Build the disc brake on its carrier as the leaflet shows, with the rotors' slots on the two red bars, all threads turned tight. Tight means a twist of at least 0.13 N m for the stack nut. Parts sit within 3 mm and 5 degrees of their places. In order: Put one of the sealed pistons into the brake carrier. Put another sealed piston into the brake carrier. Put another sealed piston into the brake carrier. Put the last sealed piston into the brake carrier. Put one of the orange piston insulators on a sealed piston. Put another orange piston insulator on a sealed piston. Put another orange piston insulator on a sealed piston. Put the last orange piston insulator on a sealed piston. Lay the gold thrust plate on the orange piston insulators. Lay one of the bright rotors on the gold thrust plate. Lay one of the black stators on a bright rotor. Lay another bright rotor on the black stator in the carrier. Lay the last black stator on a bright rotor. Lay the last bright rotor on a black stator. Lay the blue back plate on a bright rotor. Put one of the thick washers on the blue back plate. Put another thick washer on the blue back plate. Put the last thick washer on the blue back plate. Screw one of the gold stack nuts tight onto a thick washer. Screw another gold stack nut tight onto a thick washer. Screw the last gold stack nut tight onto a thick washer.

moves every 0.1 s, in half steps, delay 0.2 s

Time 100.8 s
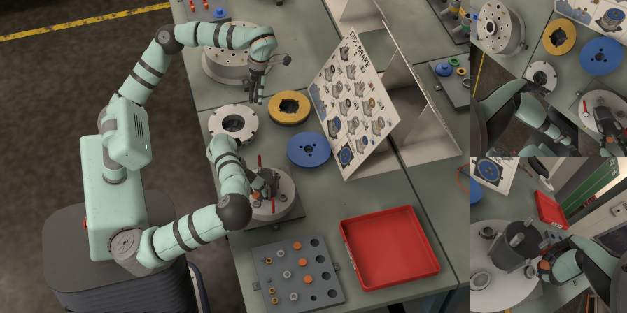C553 R486889509500600500585500447017t513525604i518555605m504555605e474820452 L490847566490569428519431431081t513511603i518411604m503410605e426810598

R498502499
hold
hold
hold
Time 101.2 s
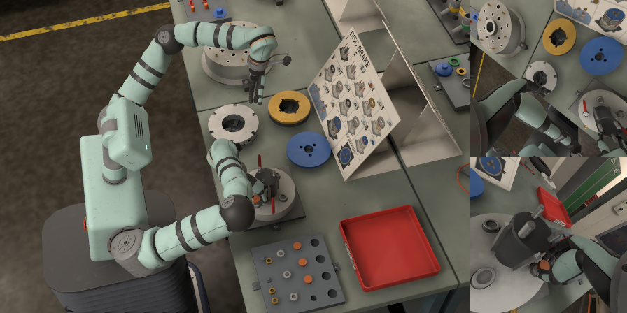C553 R486893509500600500585500447017t513525604i518555605m504555605e475823453 L490847566490569428519431431081t513511603i518411604m503410605e426810598

hold
hold
R498496496
R500496494
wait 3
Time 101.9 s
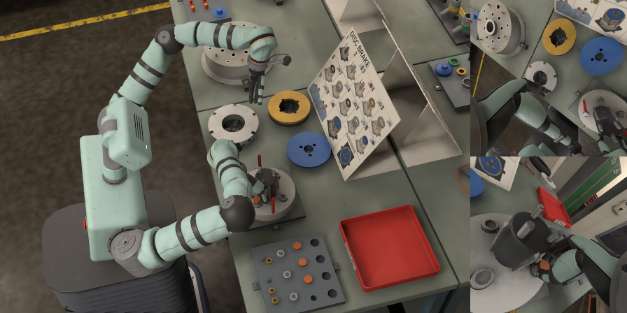C553 R487893508500600500585500447017t513525604i518555605m504555605e475822452 L490847566490569428519431431081t513511603i518411604m503410605e426810598

R498502499
R497506497
R497510497
R497512500
R498510499
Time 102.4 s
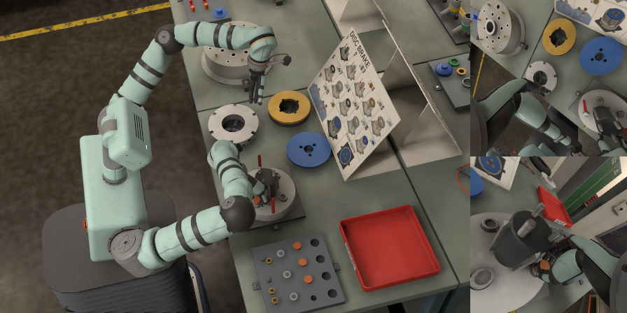C553 R486894508500600500585500447017t513525604i518555605m504555605e475823452 L490847566490569428519431431081t513511603i518411604m503410605e426810598

R498508499
hold
hold
hold
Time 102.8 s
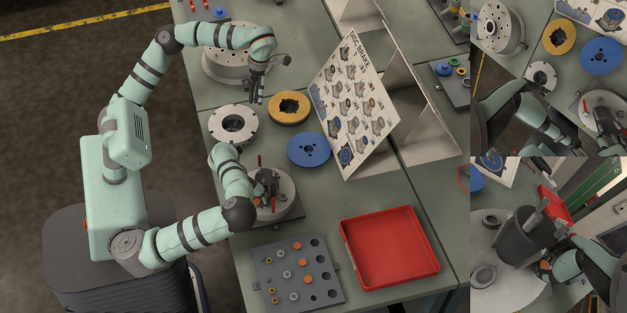C553 R487897508500600500585500447017t513525604i518555605m504555605e476825453 L490847566490569428519431431081t513511603i518411604m503410605e426810598

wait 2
R497500497500498500500t501505499i500497499m500498499
R497500497500496500500t500501500i500499500m500499500
R498500499500494500500t500499500i500501500m500501500
R498496499500494500500t500498500i500502500m500502500
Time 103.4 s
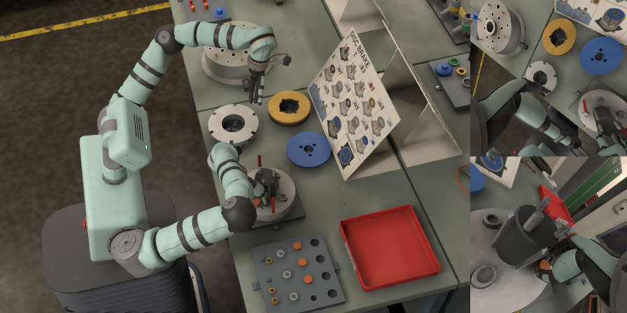C553 R486897508500600500585500447017t513525604i518555605m504555605e476825453 L490847566490569428519431431081t513511603i518411604m503410605e426810598

R498486499t500498500i500502500m500503500
R498470499t500497500i500503500m500503500
R498448496t500495500i500505500m500505500
R501430493t500495500e486468480
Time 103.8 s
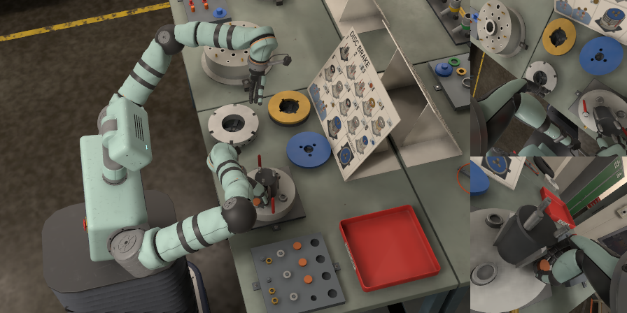C553 R486896508500600500587500450022t513522604i518557605m504557605e476824452 L490847566490569428519431431081t513511603i518411604m503410605e426810598

R509422481500498500500t500496500m500503500e484466467
R517426465500496500500
R530446444500494500500
R540470426500492500500
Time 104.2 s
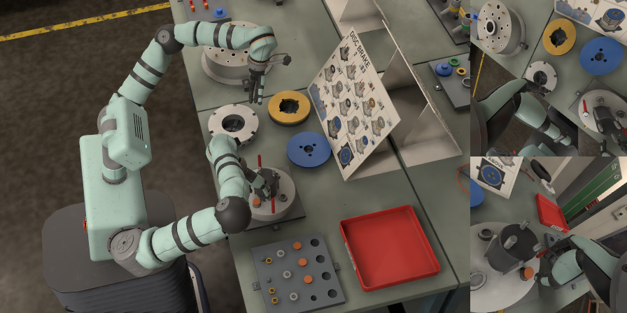C553 R487883506500600500587500451031t513517604i518562605m504562605e472816447 L490847566490569428519431431081t513511603i518411604m503410605e426809598

R551498411498492499500i500501500
R556520403498490499500
R554534401500490500500
R554542401500492500500
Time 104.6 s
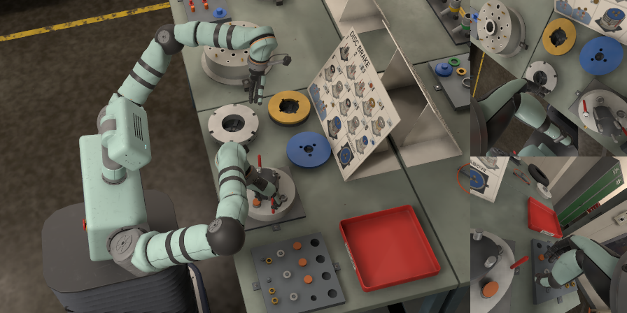C553 R496876491500600500590500456033t513517604i518562605m504562605e469814429 L490847566490569428519431431081t513511603i518411604m503410605e426809598

R553544403498492499500
R553546406498490499500
R552546410498490499500
R548546414498492499500
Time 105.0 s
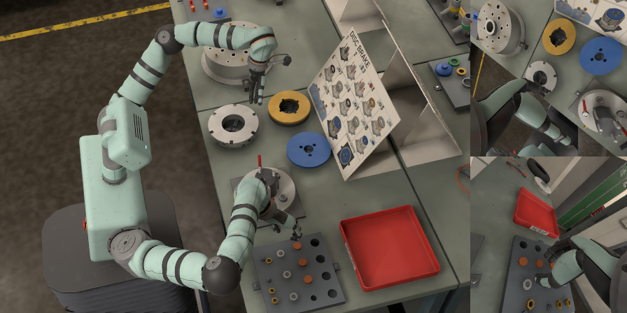C553 R509885469500600500593500463033t513516604i518563605m504562605e465822408 L490847566490569428519431431081t513511603i518411604m503410605e426809598

R538542429500494500500
R529536448501494498500
R518526470
R507514485
